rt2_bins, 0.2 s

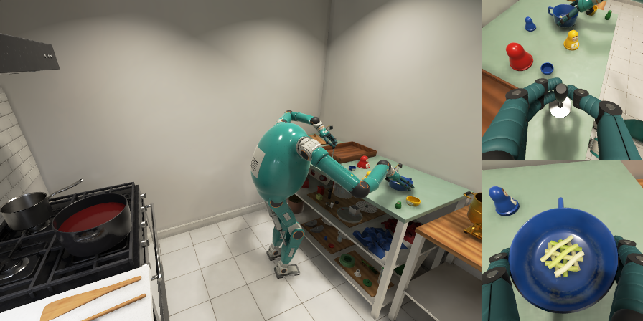R 639 -330 36, 76 10 -65, 13 -99 0, 126, tips 0 -79 143, 12 75 145, -12 69 146. L 415 69 177, 37 -65 -67, -86 -51 1, 7, tips 0 11 144, 12 -9 145, -12 -15 146. Base. Camera -602 -1354 795, 19 89 -40, 97 -22 -4

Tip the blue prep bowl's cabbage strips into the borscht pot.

0 128 128 128 128 128 128 21 128 142 134 128 113 132 128 124 131 128 128 128 128 128 128 255 128 127 128 128 129 128 128 129 128 128 128 128
